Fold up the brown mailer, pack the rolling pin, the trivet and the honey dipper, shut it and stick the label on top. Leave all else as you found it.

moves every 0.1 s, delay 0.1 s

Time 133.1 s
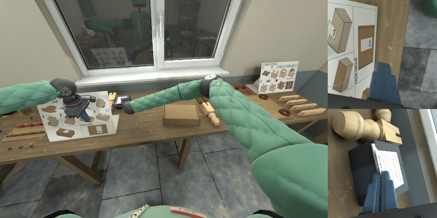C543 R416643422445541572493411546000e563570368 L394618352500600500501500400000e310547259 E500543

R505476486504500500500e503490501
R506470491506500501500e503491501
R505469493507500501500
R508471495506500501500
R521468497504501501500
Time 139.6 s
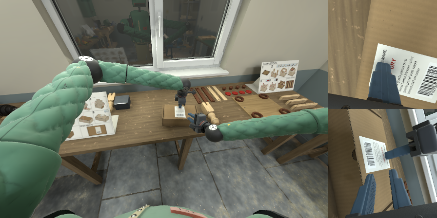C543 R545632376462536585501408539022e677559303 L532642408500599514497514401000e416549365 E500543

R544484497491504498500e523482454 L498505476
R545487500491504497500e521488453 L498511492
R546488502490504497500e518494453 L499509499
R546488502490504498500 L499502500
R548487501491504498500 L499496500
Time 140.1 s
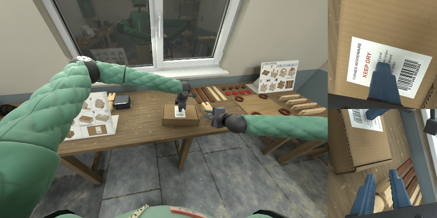C543 R570624376470553580501417555022e691552275 L531644400500599514497514401000e414549365 E500543

R542488500492503498500 L499489497
R525491499495502498500 L499490481
R507496499498501499500 L498496467e501497500
R499499499 L497506475
L498511491
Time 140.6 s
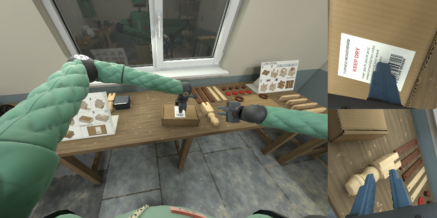C543 R588620376475562574501424565022e695551258 L531642392500599514497514401000e412547365 E500543

L499508498
hold
hold
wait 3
R498498499
hold
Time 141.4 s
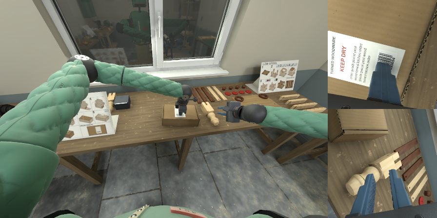C543 R588620376476562574501424565022e695551258 L531644390500599514497514401000e412548365 E500543

hold
hold
L491478503
R499498499 L480454507500500500540e482478495
L466447511500500500540e470473491
L455455511500500500540e461477487
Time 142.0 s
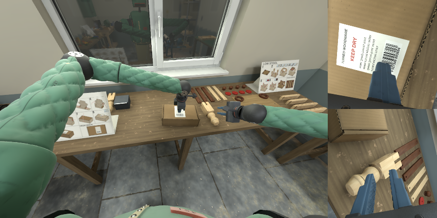C543 R588620376476563574502424565022e694551257 L527635392500599514497514401000e407543363 E500543

L446467509500500499540e456486484
L440476507500500500528e453491481
L438484504e451495478
L442488501e454497477
L463492500
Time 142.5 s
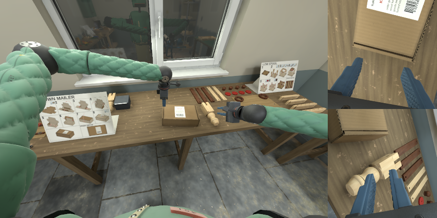C543 R588620376476562574501424565022e695551258 L498619396501599514497514401060e381534352 E500543

L487496499
hold
hold
hold
hold
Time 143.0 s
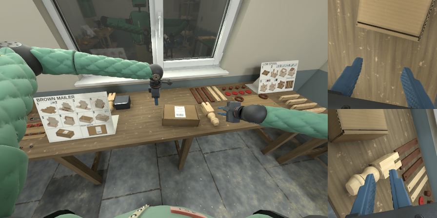C543 R588620376476562574502424565022e695551257 L489617397500599514497514401060e373533348 E500543

hold
hold
hold
hold
hold
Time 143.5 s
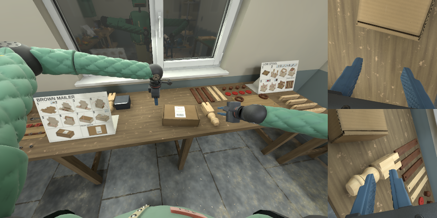C543 R588620376476562574501424565022e695551258 L489617397500599514497514401060e373533348 E500543

hold
hold
hold
hold
hold
